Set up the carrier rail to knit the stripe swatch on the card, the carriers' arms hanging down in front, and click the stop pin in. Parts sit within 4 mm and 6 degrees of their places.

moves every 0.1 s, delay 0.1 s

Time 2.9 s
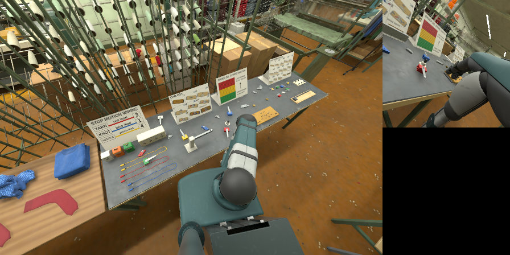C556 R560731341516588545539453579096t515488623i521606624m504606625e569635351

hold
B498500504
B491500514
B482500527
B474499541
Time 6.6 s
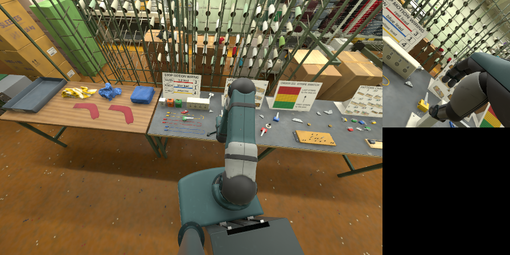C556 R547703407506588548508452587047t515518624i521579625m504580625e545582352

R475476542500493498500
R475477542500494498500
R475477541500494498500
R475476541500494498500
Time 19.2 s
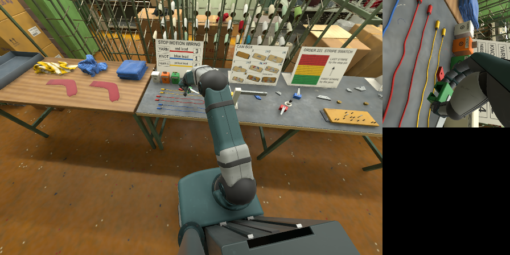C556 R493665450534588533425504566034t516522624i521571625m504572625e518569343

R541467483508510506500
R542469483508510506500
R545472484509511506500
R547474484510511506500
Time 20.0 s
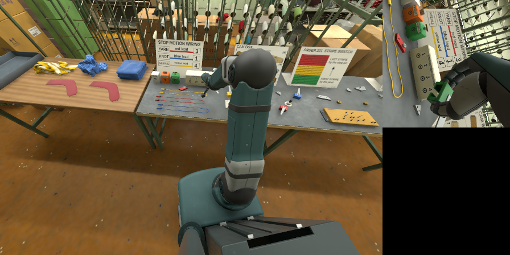C556 R532639435530582548456467583034t516522624i522571625m505572625e536544320

R551491487511512506500
R551494487512512506500
R551497488513512506500
R551499488513512506500
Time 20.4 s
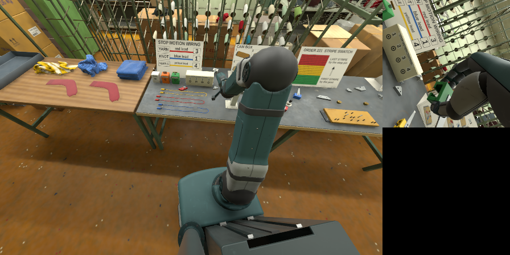C556 R551635430531577556473451583034t516522624i522570625m505572625e540542317

R552501489513512505500
R552501489513512505500
R552502488513511505500
R552503488514511504500
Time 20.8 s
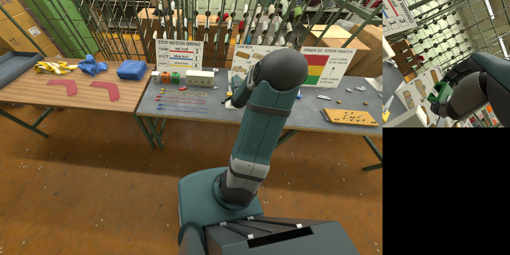C556 R572635425535568564493434574034t516522624i522570625m505572625e548545320

R553503488515511504500
R554503489515510504500
R554503488515510503500
R554504488515509502500
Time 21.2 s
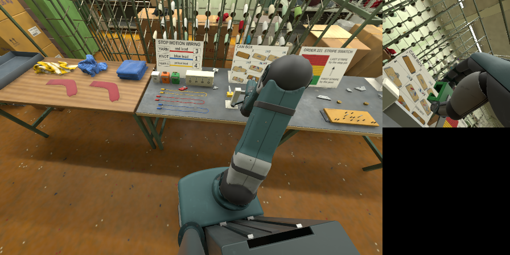C556 R595635421541556572509419558034t516522624i522570625m505572625e558551325

R555505490515509501500
R555507491515508501500
R554509493515507501500
R553512497514506500500
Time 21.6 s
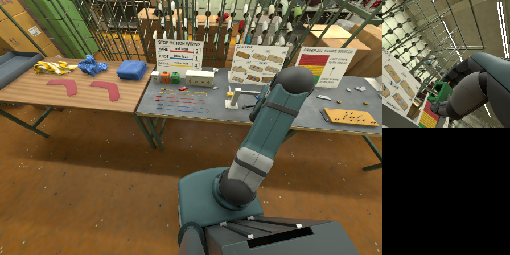C556 R621637417550538577518408534034t516522624i522570625m505572625e574565332

R548520505512504499500
R540527514509502499500
R526532522505500499500
R512534525503499499500
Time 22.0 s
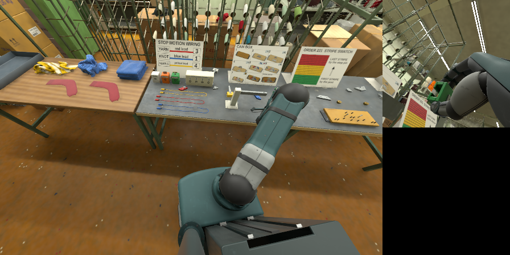C556 R640646421555525580519403517034t516522624i522570625m505572625e584586338

R498530519503498498500
R489522510503498497500
R490510504t503522494i499486496m499492498
R497503501t502517496i499489497m499493498
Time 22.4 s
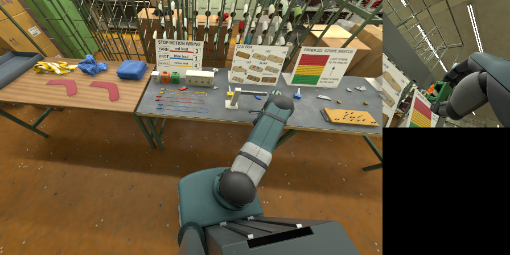C556 R639657427553520582516402513034t516522624i522570625m505572625e584598342

R500500500
Rt501518496m500494498
hold
R499500501
R497500500
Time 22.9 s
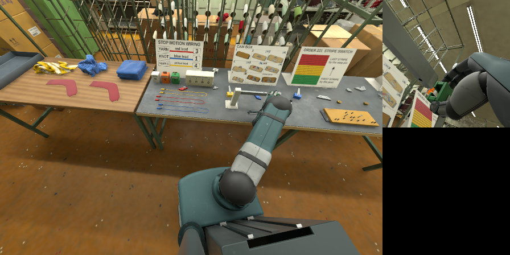C556 R639657428553520582516402514034t517522624i521571625m504572625e584598343

R494499500500500499500
R491498500501500498500
R490500500500500498500
R491500500500500498500
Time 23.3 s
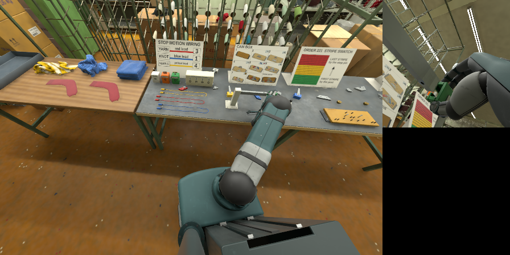C556 R637657428553519583514402513034t517522624i521571625m504572625e584598343

R493499500500499499500
R494500501
R494500501500499500500
R495500501t500518496
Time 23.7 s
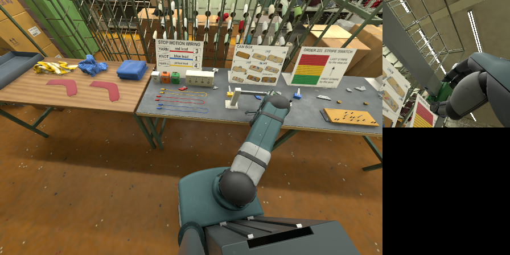C556 R633657428553518583512402514034t516522624i521571625m504572625e582597344

R497500500
R499500500
hold
hold
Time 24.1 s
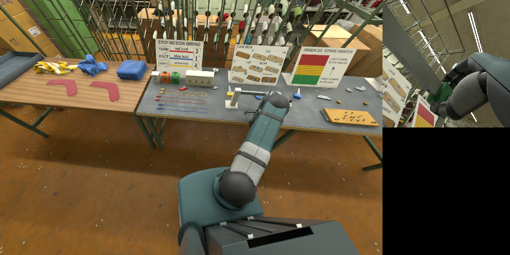C556 R632657428552518583512402514035t516522624i521571625m504572625e582597344

R496500501500499500500
R492500501
R489500501500498500500
R487500502501498500500
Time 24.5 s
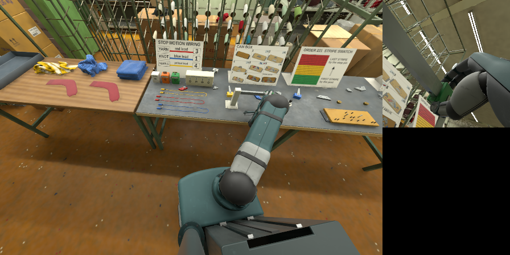C556 R630657428551518584512402514035t516522624i521571625m504572625e581597344

R483500502501497500500
R478500503500496501500
R476500503500496501500
R475500503501496500500
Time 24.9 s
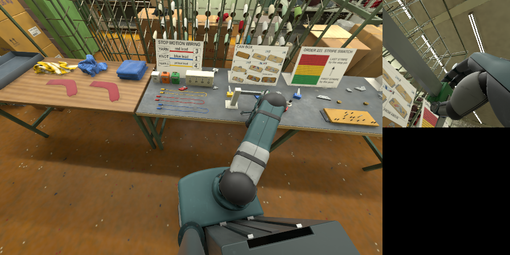C556 R622657429547518586513402514035t516522624i521571625m504572625e578595346

R477500503501496500500
R480500503500496501500
R487500502
hold
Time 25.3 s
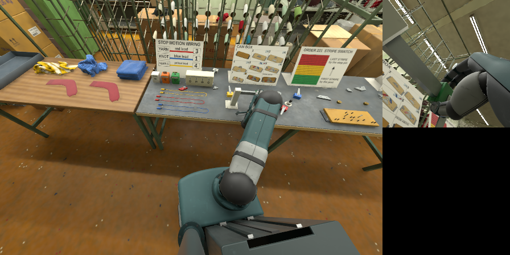C556 R613657430543518589512402513035t516522624i521571625m504572625e575594347

hold
hold
R499500501
hold
R499500501
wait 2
R499500501t500509499i500494499m501497500
Rt500501500i500499500m500499500
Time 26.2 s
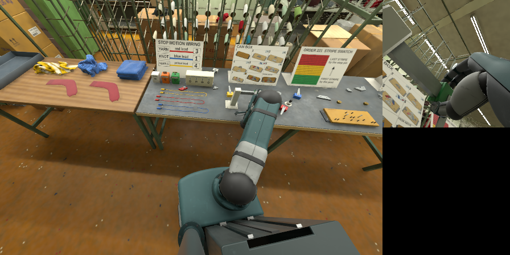C556 R612657430542518589512402514035t516521624i521571625m504572625e574594348

Rt500498500i500502500m500502500
Rt500497500i500504500m500504500
hold
Rm500502500
hold
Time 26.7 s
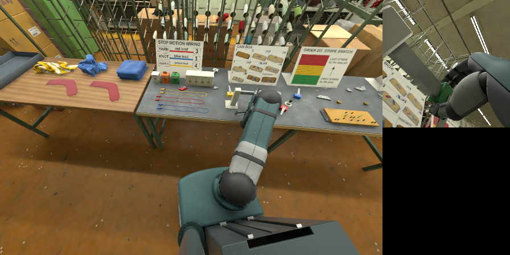C556 R612657430542518589512402514042t515518625i521575625m504576625e574594348

Ri500501500
R498500495t500494500i500506500m500505500
R495500486
R493492483498500501500m500505500
R495481486494500503500
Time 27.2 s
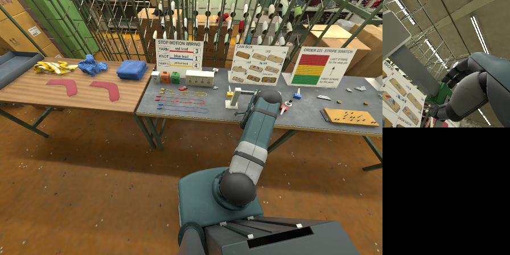C556 R610657426542519589513402514052t515513625i521580625m504580625e574590347

R498474492490501504500
R501472499486501506500
R503473503484501507500
R504474503484501507500
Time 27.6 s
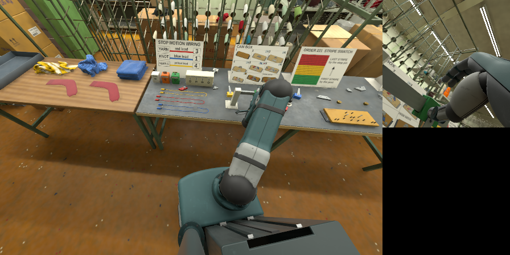C556 R610648424541533585519406527054t515512625i521581625m504582625e571575341

R503475503484500507500
R503475503484500507500
R503477503485500506500
R503482502488500505500
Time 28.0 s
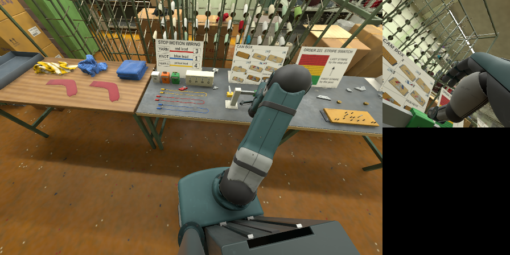C556 R611637425536558573529419551054t515512625i521581625m504582625e564554326

R502488501492500504500
hold
hold
hold
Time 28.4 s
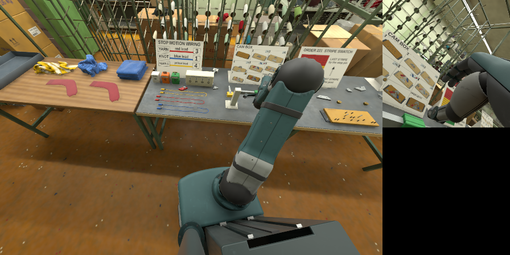C556 R612633425534567566533426558054t515512625i521581625m504582625e562551323

hold
hold
hold
R501500500
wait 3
B504500505
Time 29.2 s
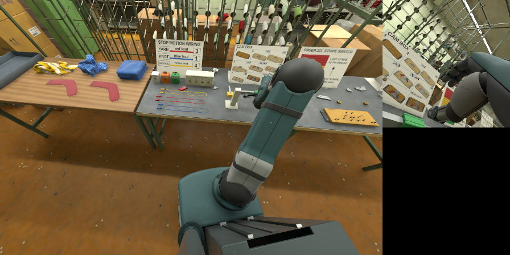C556 R612633425534567566533426558054t515512625i521581625m504582625e562551323

B516500519
R499501501 B530501539
R498502503 B539502558
R498501502 B540503561
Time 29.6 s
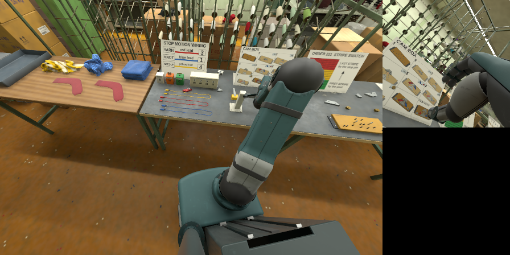C556 R611633425534567567533426558054t515512625i521581625m504582625e563551320

B533503551
B519502532
R501498498
R502498497
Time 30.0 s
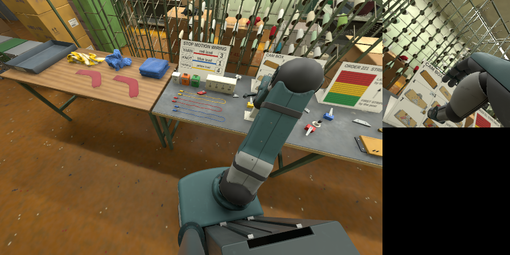C556 R612634425534567566533426558054t515512625i521581625m504582625e563551322

hold
R500501501
hold
hold
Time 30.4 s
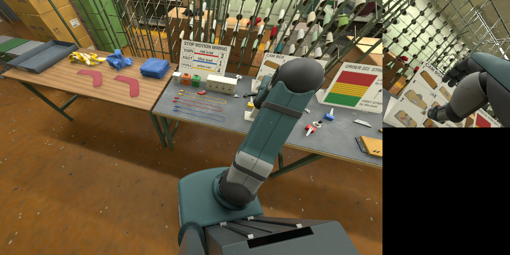C556 R612633425534567566533426558054t515512625i521581625m504582625e562551323

hold
hold
hold
R499504502496500502500 B500500500
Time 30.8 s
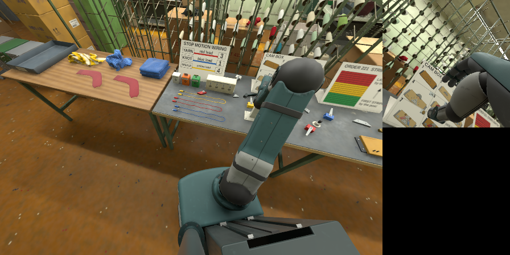C556 R612633425534567566533426558054t515512625i521581625m504582625e562551323

R499508505492499504500
R498512507488499506500
R498515508485499508500
R498516508484499508500
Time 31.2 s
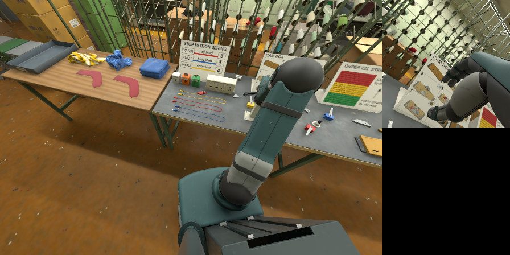C556 R611639427527580554538440570054t515512625i521581625m504582625e562551323

R498518508483499508500
R498518508483499508500
R499519507483499508500
R500520505483499508500
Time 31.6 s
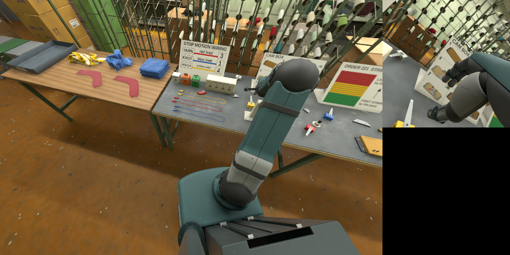C556 R610646430517592535542461582054t515512625i521581625m504582625e562552325

R501520504483500508500
R503522503483500508500
R504524501483500508500
R505525499483501508500
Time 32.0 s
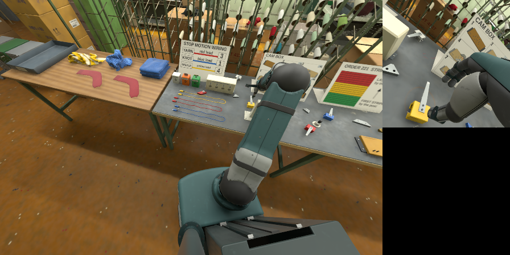C556 R610656430505599510545489589054t515512625i521581625m504582625e565558331

R506526497484501508500
R507526497484501508500
R507526496485501508500
R506521496487501506500
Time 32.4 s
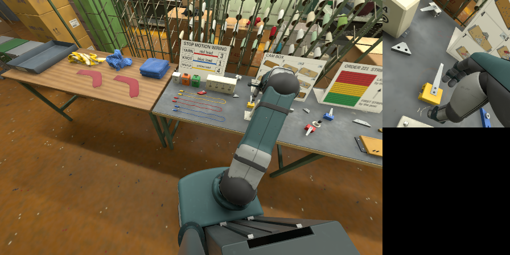C556 R613669428491598483546520587054t515512625i521581625m504582625e571573340

R505515497491501505500
R503508498495501503500
R501503499
hold
